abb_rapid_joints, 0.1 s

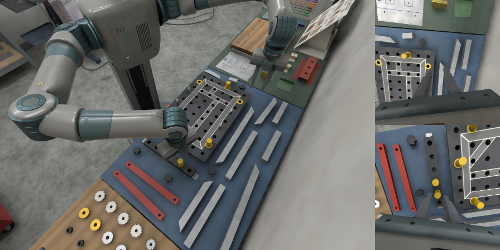R joints 99 28 -102 89 -82 82 -121, 664 -143 93, 0 0 -100, -1 100 0, 38. L joints 109 49 -104 97 102 -89 -13, 622 322 168, 0 0 -100, 86 50 0, 38. Torso joints 673. Base. Camera 899 -263 755, -44 30 -85, 60 80 -2
T_ROB_R: MoveAbsJ [99.1,28.2,-102.0,88.5,-82.0,82.4,-121.3], vmax, fine, tool0;
T_ROB_R: g_MoveTo 37.8;
T_ROB_L: MoveAbsJ [108.6,49.1,-103.5,96.9,101.9,-89.1,-13.4], vmax, fine, tool0;
T_ROB_L: g_MoveTo 37.9;
Set_torso [672.6];
Set_base [0.0,0.0,0.0];

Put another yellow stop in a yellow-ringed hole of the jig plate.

T_ROB_R: MoveAbsJ [96.1,28.0,-103.1,88.5,-84.6,79.7,-120.9], vmax, fine, tool0;
Set_base [0.1,0.0,0.0];
